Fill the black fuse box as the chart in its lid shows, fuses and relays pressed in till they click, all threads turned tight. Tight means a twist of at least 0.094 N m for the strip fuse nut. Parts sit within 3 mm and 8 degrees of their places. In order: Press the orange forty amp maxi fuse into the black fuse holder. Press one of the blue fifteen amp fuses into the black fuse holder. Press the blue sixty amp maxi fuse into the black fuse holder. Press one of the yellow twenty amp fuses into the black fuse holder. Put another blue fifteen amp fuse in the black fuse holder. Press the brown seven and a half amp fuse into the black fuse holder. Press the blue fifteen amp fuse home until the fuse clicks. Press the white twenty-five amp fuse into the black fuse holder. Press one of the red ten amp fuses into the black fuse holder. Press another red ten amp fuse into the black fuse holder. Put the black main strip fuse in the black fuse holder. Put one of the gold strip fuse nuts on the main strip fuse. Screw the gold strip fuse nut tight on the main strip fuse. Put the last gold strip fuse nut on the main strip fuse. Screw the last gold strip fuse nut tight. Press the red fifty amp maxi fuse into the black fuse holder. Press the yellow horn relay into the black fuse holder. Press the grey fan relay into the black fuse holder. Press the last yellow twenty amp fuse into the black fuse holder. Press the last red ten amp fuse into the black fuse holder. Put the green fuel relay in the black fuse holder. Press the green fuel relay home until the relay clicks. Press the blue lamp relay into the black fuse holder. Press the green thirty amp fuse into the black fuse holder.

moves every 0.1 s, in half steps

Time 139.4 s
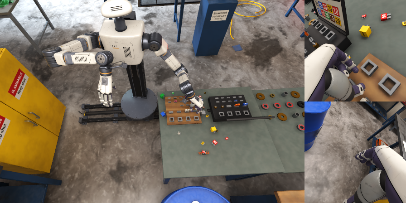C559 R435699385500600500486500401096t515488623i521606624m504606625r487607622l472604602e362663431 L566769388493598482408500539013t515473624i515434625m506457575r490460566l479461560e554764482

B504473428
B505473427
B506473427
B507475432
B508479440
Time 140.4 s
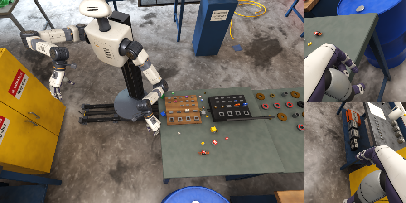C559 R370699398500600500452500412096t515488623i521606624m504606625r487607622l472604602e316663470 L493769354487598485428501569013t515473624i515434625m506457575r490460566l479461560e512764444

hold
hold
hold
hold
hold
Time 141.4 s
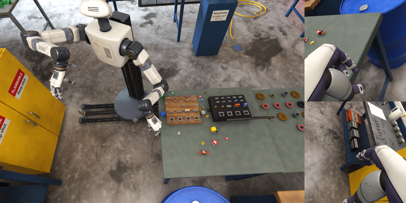C559 R371699398500600500452500412096t515488623i521606624m504606625r487607622l472604602e316663469 L497769354489598485424502565009t515471624i515436626m506457574r490460566l479461560e513763444

L566494490495464491500t500495500i500505500
L587492486492450488500t500499500i500501500
L598490485487444487500t500495499i501505499m500500499r500500499l500500499
L602490486485442487500t500498500i500502500m500499500l501500500e505490488
L604490488482442490500t500496499i500505499m500500499l500500499e504490485
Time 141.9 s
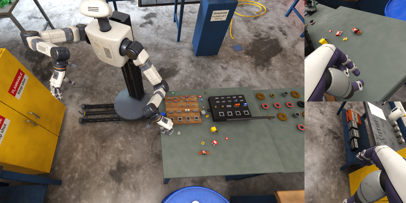C559 R371699398500600500452500412096t515488623i521606624m504606625r487607622l472604602e316663469 L522766350509596474404515523001t515466624i516442625m506456574r490460566l479461559e513762441

L604490488479444491500t500501500i500499500m500500501l500500501e500492482
L602492486478444492500t500501500r500500501e497492479
L602492486475444492500t500501501e495488475
R500500500 L602492486471446494500e493488471
L601492485470448496500l500500499e494484466
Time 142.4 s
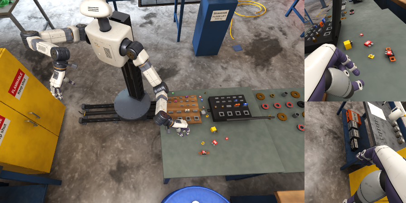C559 R371699398500600500452500412096t515488623i521606624m504606625r487607622l472604602e316663469 L550764347531588463407519469002t515466625i516441625m506456575r490460566l479461560e512759435

L604492485466448497500e495480462
L601494485464450499500e495476459
L583514488463452501500e488482464
L557534490464458499500
L527546496474470500500
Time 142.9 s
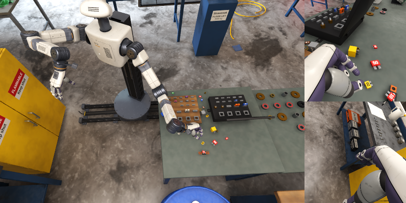C559 R371699398500600500452500412096t515488623i521606624m504606625r487607622l472604602e316663470 L572767344549574454429504430002t515466625i516441625m506456575r490460566l478461559e510755426

L508544499484484500500
L500528500
L497510500499498502500
hold
L500500500500500500500
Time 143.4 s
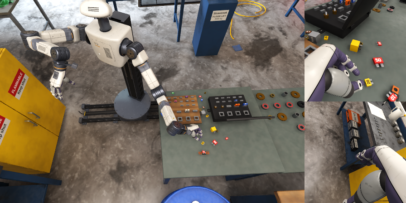C559 R371699398500600500452500412096t515488623i521606624m504606625r487607622l472604602e316663470 L573772344551572453433500426002t515466625i516441625m506456575r490460566l478461559e507755425

L501502498
L509508492
L518514484500502500500
L524524478
L525530476500502500500
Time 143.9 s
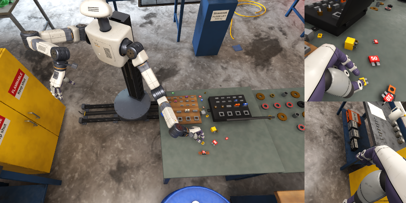C559 R371699398500600500452500412096t515488623i521606624m504606625r487607622l472604602e316663469 L577776340551572453432500427002t515466625i516441625m506456575r490460566l478461559e508753422

L517528486
L507522495
L500514500
hold
hold
Lt499494500i500503501
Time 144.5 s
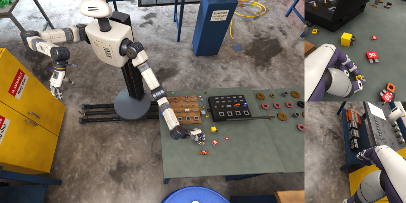C559 R371699398500600500452500412096t515488623i521606624m504606625r487607622l472604602e316663469 L578780339551572452432500427002t516466625i516441625m506456575r490460566l478461559e508752420

hold
Lt499494500i500505500
Lt500495499i501507499
Lt500494498i501507498m500500499r500500499
Lt501490496i502510496m500500497r500500497l501499498
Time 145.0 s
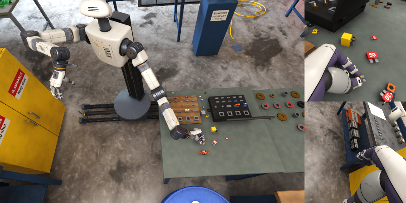C559 R371699398500600500452500412096t515488623i521606624m504606625r487607622l472604602e316663469 L578780339551572453432500427000t516460625i516445626m506456575r490460566l478461559e508752421

Lt500491497i501508497
L500492500t500493497i501507497m500500497r500500497l501500497
L500482500t500492497i501508497m500500497r500500497l500500498
L501468498t500493498i501507498m500500497l500500498
L500462500i501507498m500500497r500500497l500500498
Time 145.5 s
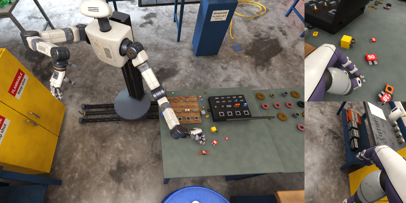C559 R371699398500600500452500412096t515488623i521606624m504606625r487607622l472604602e316663469 L578776339551572453431500427000t515460624i516445626m506456570r491460562l479460556e508751420

L500474500m500500497l500500498
Lm500500497r499499498l500499498
hold
hold
Lr500499499
L500498500
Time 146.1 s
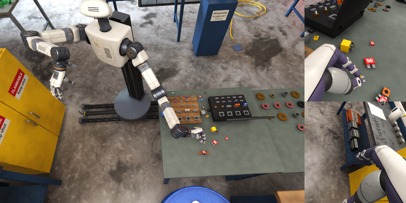C559 R371699398500600500452500412096t515488623i521606624m504606625r487607622l472604602e316663469 L578773339551572453432500427000t515460625i516445626m506456566r490459559l478459553e509751420

R499494502e500492500 L500492500e505492504
R500482500e500482500 L500482500e505480504
R500468500e500468500 L500470500e502468501
R502458501e500460500 L500458500e500462500
R500448500e502454501 L500448500e500458500
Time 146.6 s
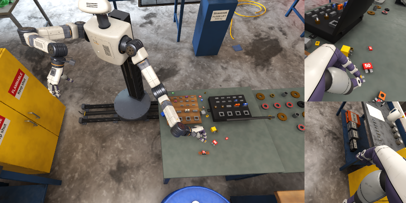C559 R371691398500600500452500412096t515488623i521606624m504606625r487607622l472604602e316657470 L578765339551572453432500427000t515460625i516445626m506456566r490459559l478459553e509745420

R500450500e502456501 L500450500e500458500
R500456500e500458500 L500456500e500458500
R500460500e500460500 L500460500e500460503
R500462500e500460500 L500462500e500460503
R500462500e500460500 L500462500e499462502
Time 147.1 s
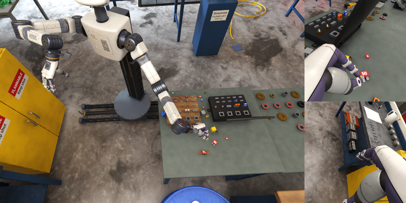C559 R371679398500600500452500412096t515488623i521606624m504606625r487607622l472604602e316645470 L578753339551572453432500427000t515460625i516445626m506456566r490459559l478459553e509734420

R500464500e500462500 L500464500e499462502
R500460500e500462500 L500460500e500460500
R500460500e500462500 L500460500e500460500
R500460500e500460500 L500460500e500460500
R500464500e500460500 L500464500e499460502
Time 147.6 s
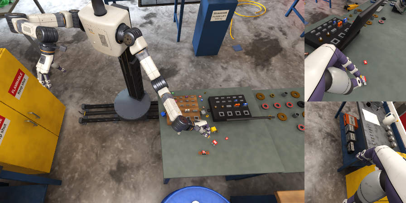C559 R371668398500600500452500412096t515488623i521606624m504606625r487607622l472604602e316635470 L578743339551572453432500427000t515460625i516445626m506456566r490459559l478459553e509723420

R500460500e500460500 L500462500e499460502
R500462500e500462500 L500462500e499460502
R500462500e500460500 L500462500e500460500
R500468500e498462499 L500468500e499460502
R500480500e498474499 L500480500e499472502
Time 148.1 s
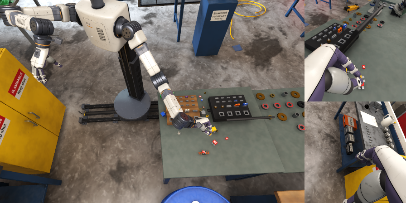C559 R371659398500600500452500412096t515488623i521606624m504606625r487607622l472604602e316624470 L578733339551572452432500427000t515460625i516445626m506456566r490459559l478459553e509712420

Le499488502
hold
hold
hold
hold
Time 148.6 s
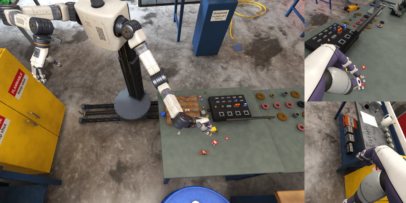C559 R371659398500600500452500412096t515488623i521606624m504606625r487607622l472604602e316623470 L578733339551572453432500427000t515460625i516445626m506456566r490459559l478459553e509711420

L500506513512502502500
L500516528527506505500
L500528547543510507500
L500536560555512512500
L499544567561514514500
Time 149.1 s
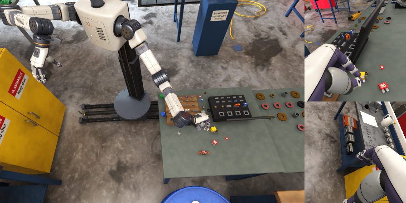C559 R371659398500600500452500412096t515488623i521606624m504606625r487607622l472604602e316623470 L578740351542588477425519436000t515460625i516445626m506456566r490459559l478459553e511712424

L498544568561514517500t501491497i501508497m500499499r500499499l500500499
L498546568563516521500t501493497i501507497
L499546567562516523500
L499550570560518524500
L501548568559516526500t501492498i501507498
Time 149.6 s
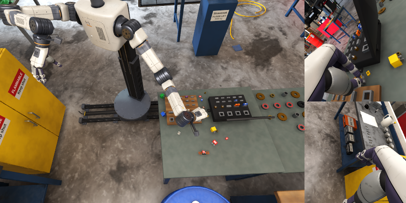C559 R371659398500600500452500412096t515488623i521606624m504606625r487607622l472604602e316623470 L576753371522594525412530464000t514461624i516445625m506455565r490458558l478459552e516713429

L499550570559516529500
L499550567558516530500
L499550567556514533500
L499550564553512534500
L499548548538508526500
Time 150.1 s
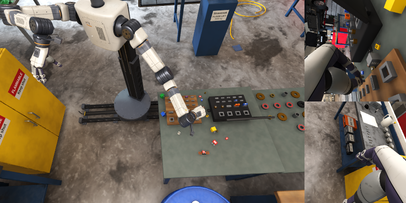C559 R371659398500600500452500412096t515488623i521606624m504606625r487607622l472604602e316623470 L575766391502574567402514488000t515460625i516444626m506455565r490458558l478459552e517712430

L500540528523506516500
L500524513
hold
L500500500500500500500
hold
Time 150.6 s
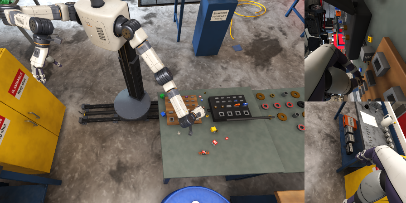C559 R371659398500600500452500412096t515488623i521606624m504606625r487607622l472604602e316623470 L575770393500569572401510490000t515460625i516444626m506455565r490458558l478459552e516712428

hold
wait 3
L500500497
hold
hold
hold
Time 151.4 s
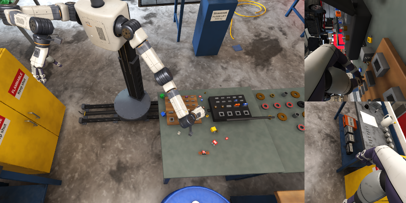C559 R371659398500600500452500412096t515488623i521606624m504606625r487607622l472604602e316623470 L575770393500570572401510491000t515460625i516444626m506455565r490458558l478459552e516711427

L500510503
L500518503
L500514503
L500504500
hold
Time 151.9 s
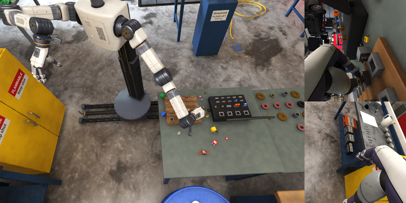C559 R371659398500600500452500412096t515488623i521606624m504606625r487607622l472604602e316623470 L575773394500570572401510490000t514460625i516444626m506455565r490458558l478459552e515711426

hold
L500502500
L500506500l500500501
Lt501496498i501504498m500500502r500500502l501500502
Lt501503499i500499499m500501505r500503503l501501504
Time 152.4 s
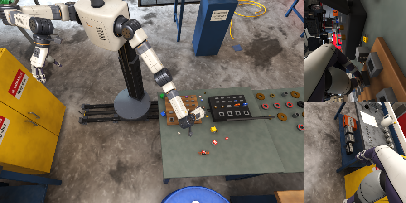C559 R371659398500600500452500412096t515488623i521606624m504606625r487607622l472604602e316623470 L575774394500570572401510490000t514460625i516444626m506455566r490458558l478459553e515711426

Lt500507500i499495500m500501508r500502506l501503504
Lt500507500i499494500r500500504l501502503
Lm500501503r500500504l500501502
Li500498500m500500502
Lm500500501r500500502l500500501
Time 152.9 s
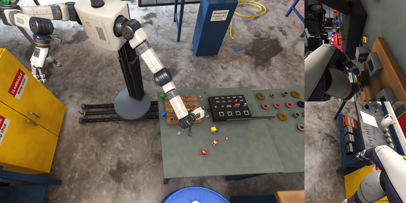C559 R371659398500600500452500412096t515488623i521606624m504606625r487607622l472604602e316623470 L575774393500570572401510490005t515468624i516439625m506457574r490460565l479462558e515711426

L500496500l500500501
L500482500499502502500
L500468500496506505500l500499501
L500472503488518514500
L499484507481530523500t500501500i499499500
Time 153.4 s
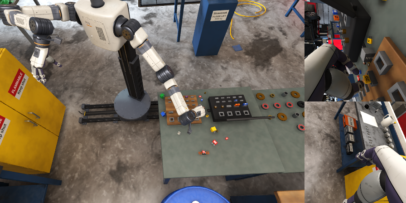C559 R371659398500600500452500412096t515488623i521606624m504606625r487607622l472604602e316623470 L575769393502574567400503500005t515468624i516439625m506456574r490460566l478461559e519714434

L498488509475542526500e541524607
L498488509473548527500i500499500
L496490507474552525500i500499500
L498490506474554522500
L498490506475556521500
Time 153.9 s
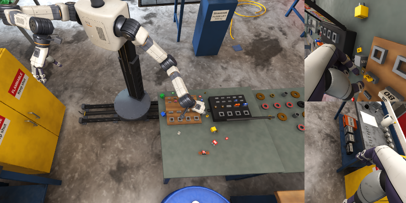C559 R371659398500600500452500412096t515488623i521606624m504606625r487607622l472604602e316623470 L574766395510589545412487546006t515469624i515438625m506456574r490460566l478461559e526719462

L498492509476558516500
L498492509477558512500
L498492509478560511500
L498492509479560506500
L498494509479560503500
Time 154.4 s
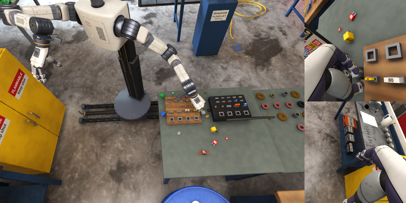C559 R371659398500600500452500412096t515488623i521606624m504606625r487607622l472604602e316623470 L574764396519596521447492584006t515469624i515438625m506456574r490460566l478461559e528716485

L499494507482560500500
L499496507483560496500
L499502507485548496500
L501512506490532497500
L500514503496518499500
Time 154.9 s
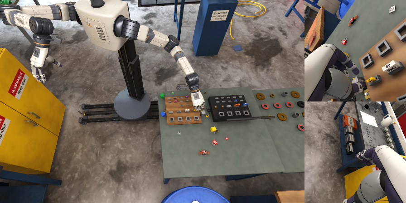C559 R371659398500600500452500412096t515488623i521606624m504606625r487607622l472604602e316623470 L574764397526597496492506599006t515469624i515438625m506456574r490460566l478461559e532707498

hold
hold
hold
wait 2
L499520502498500499500
L499538502497502497500
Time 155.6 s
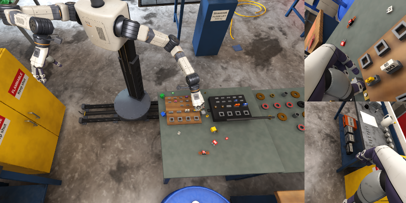C559 R371659398500600500452500412096t515488623i521606624m504606625r487607622l472604602e316623470 L574766397526596495494507600006t515469624i515438625m506456574r490460566l478461559e533707498

L499542502
L499534502
L499518502
L500506500
L500500500
L500500500t500496500i500504500
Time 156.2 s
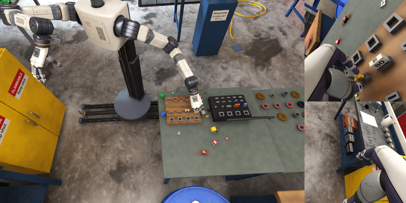C559 R371659398500600500452500412096t515488623i521606624m504606625r487607622l472604602e316623470 L574773397527596494495508600006t515469624i515438625m506456574r490460566l478461559e531709497

hold
Lt500496500i500505500
Lt500496500i500505500
Lt500496500i500505500
Lt500496500i501505500
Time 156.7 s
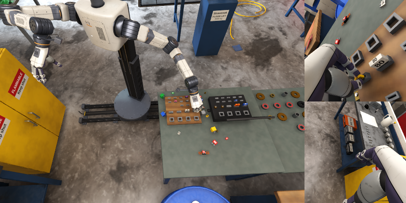C559 R371659398500600500452500412096t515488623i521606624m504606625r487607622l472604602e316623470 L574773397527596494495508600000t515463624i516444626m506456574r490460566l478461559e531709497

Lt500498500i500502500
Lt501496499i501506498m500500499
Lt501491497i502510496m500500497r500500497l501500498
Lt501488495i502513494
L500496500t501488495i502512495m500500497r500500497l501500497
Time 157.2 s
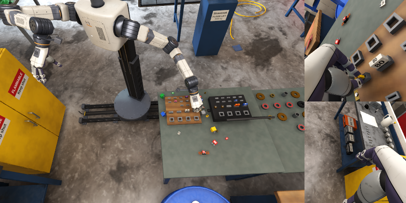C559 R371659398500600500452500412096t515488623i521606624m504606625r487607622l472604602e316623470 L574773397527596494495508600000t515462624i516446625m506456572r490460564l479461558e531709497

L500488500t501487495i502513495m500500497r500500497
L500478500m500500497l501500498
L500472500m500500497r500500497l500500498
L500476500
Lm500500497r500500497l500500498
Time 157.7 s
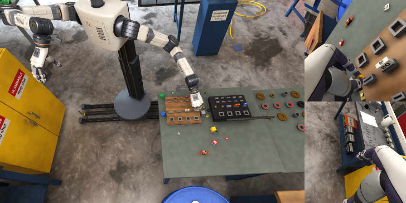C559 R371659398500600500452500412096t515488623i521606624m504606625r487607622l472604602e316623470 L574769397527596494495508600000t515462624i516447625m506456568r491460560l479461555e532708498

L500496500
Lt502487496m500500497r499499498l500499498
L500500500
L511500506m500499498r500499499
L530496514
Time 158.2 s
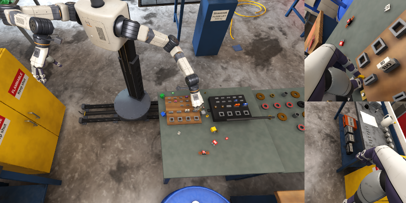C559 R371659398500600500452500412096t515488623i521606624m504606625r487607622l472604602e316623470 L575768397527596494495508600000t515461624i516446625m506456564r490459557l479460552e532707499

L558490525m500499498r500499499l500499499e513482503
L585486539500502500500e514482499
L602482549e514484493
L608480551500502500500r500499499l500499499e510496482
L610480550500502500500e513498472
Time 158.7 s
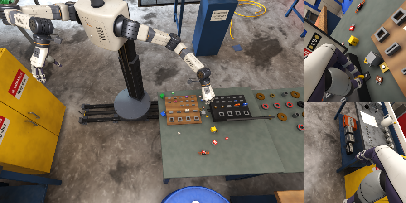C559 R371659398500600500452500412096t515488623i521606624m504606625r487607622l472604602e316623470 L597764408526596494496508600000t515461624i516446625m506455562r490458556l478459551e536703498

L605480549500504500500
L589488540
L558506527
L531512516
L511508506
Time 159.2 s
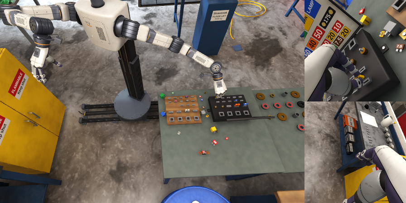C559 R371659398500600500452500412096t515488623i521606624m504606625r487607622l472604602e316623470 L616763418525596493498508600000t515461624i516446625m506455562r490457556l478458551e540701489

hold
L500500500
hold
hold
hold
L502510501502502501500
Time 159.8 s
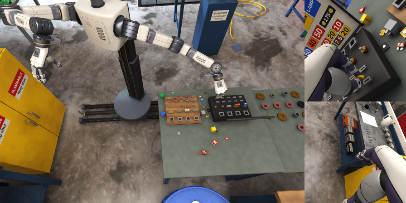C559 R371659398500600500452500412096t515488623i521606624m504606625r487607622l472604602e316623470 L616763418526596493497508600000t515461624i516446625m506455562r490457556l478458551e540701489

L500518503
L500520503503500500500
L500516503503500500500
L500512503
hold
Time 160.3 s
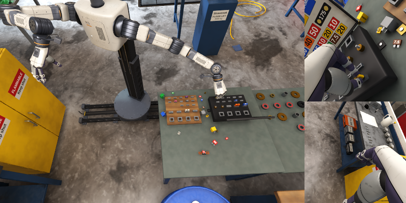C559 R370659398500600500452500412096t515488623i521606624m504606625r487607622l472604602e316623470 L616766418526596494498506600000t515461624i516446625m506455562r490457556l478458551e540702486

hold
L506512502t503486495i503515494
L510514503502500501500t503484494i503517493
hold
hold
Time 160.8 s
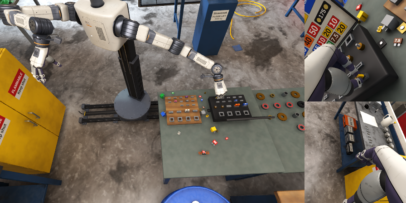C559 R370659398500600500452500412096t515488623i521606624m504606625r487607622l472604602e316623470 L617766418525597494498506600000t516461624i516446625m506455562r490457556l478458551e540702485

L496512505
L492512504
hold
L497510503
hold
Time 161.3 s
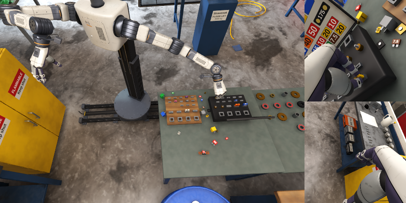C559 R370659398500600500452500412096t515488623i521606624m504606625r487607622l472604602e316623470 L616767418526597494498506600000t515461624i516446626m506455562r490457556l478458551e540702486

hold
L502504501
L501500498500500500500t502489496i502513495
L501500498t501496499i501504499
Lt500501500i500499500
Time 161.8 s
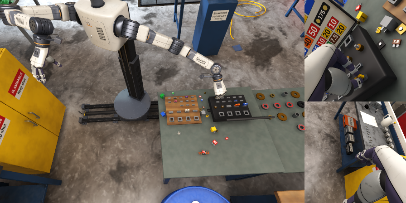C559 R371659398500600500452500412096t515488623i521606624m504606625r487607622l472604602e316623470 L616766418526596494498506600000t515462624i516445626m506455562r490457556l478458551e540702486

Lt500503500i500497500
Lt499505500i499495500
Lt500507500i499492499m500501505r500500503l500502504
Lt500504500i499494500m500501504r500501503l500501503
Lm500501507r500502507l501502506
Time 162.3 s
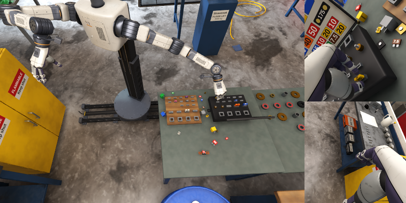C559 R371659398500600500452500412096t515488623i521606624m504606625r487607622l472604602e316623470 L616767418526596494498506600006t515468624i515438625m507456566r490458559l478459554e540702486

L500496500m500500504r500501504l501500503
L500482500499498502500m500499504l500500503
L500468500497492503500i500501500m500500502r500500502l500500502
L502474501495474506500m500500502
L502486501492456509500t500496500i501506500m500501504r500501504l501501502
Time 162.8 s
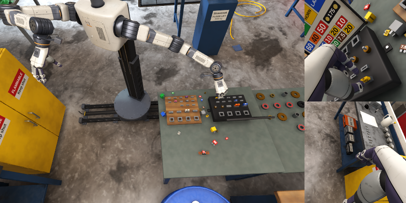C559 R371659398500600500452500412096t515488623i521606624m504606625r487607622l472604602e316623470 L617762418523597495485509598006t515468624i515438626m507456572r490459564l478460558e540701490

L500494500491450511500
L500496497491452511500t500496500i501505500
L501498498492454509500t500497501i500503500l500500501
L501496498492452509500t500497499i500505498m500500499r500500499l501500500
L503496500492452509500t500498500i500501500m499500500r499500500l500500501
